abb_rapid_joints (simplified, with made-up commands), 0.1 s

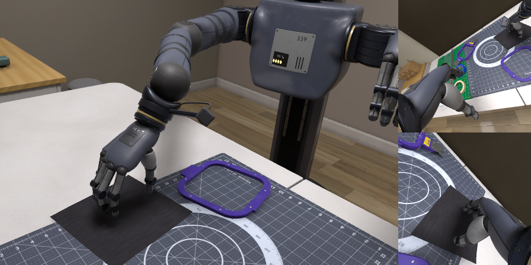R joints 89 -2 -93 33 -116 62 -132, 768 -30 708, 0 -4 -100, 100 -9 0, 72, tips 15 3 125, 21 90 126, 4 90 125, -12 91 122, -27 90 109. L joints 89 61 -53 108 74 -97 40, 525 306 911, 0 0 -100, -100 0 0, 96, tips 15 12 123, 21 -106 124, 4 -106 125, -13 -107 122, -28 -104 102. Torso joints 423. Camera 1140 343 1103, -76 -48 -44, -56 83 6
T_ROB_R: MoveAbsJ [89.0,-2.4,-93.2,32.9,-115.9,61.8,-132.2], v10, fine, tool0;
T_ROB_R: g_MoveTo 71.9;
T_ROB_R: Set_thumb [14.8,3.3,124.7];
T_ROB_R: Set_index [21.2,90.1,125.8];
T_ROB_R: Set_middle [3.7,90.4,125.2];
T_ROB_R: Set_ring [-12.4,90.8,122.0];
T_ROB_R: Set_little [-27.3,90.4,108.8];
T_ROB_L: MoveAbsJ [88.6,61.1,-53.3,108.3,74.0,-97.3,40.5], v10, fine, tool0;
T_ROB_L: g_MoveTo 96.0;
T_ROB_L: Set_thumb [15.1,12.0,123.1];
T_ROB_L: Set_index [21.1,-105.7,124.2];
T_ROB_L: Set_middle [4.0,-106.2,125.3];
T_ROB_L: Set_ring [-12.5,-106.9,121.5];
T_ROB_L: Set_little [-28.1,-104.4,102.2];
Set_torso [422.6];

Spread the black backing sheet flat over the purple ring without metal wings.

T_ROB_R: MoveAbsJ [88.6,-2.7,-93.3,32.3,-115.9,61.3,-132.4], v30, fine, tool0;
T_ROB_R: Set_thumb [15.0,4.0,124.7];
T_ROB_R: Set_index [21.3,90.3,125.8];
T_ROB_R: Set_middle [3.7,90.6,125.1];
T_ROB_R: Set_ring [-12.4,91.0,122.0];
T_ROB_R: Set_little [-27.5,92.2,108.1];
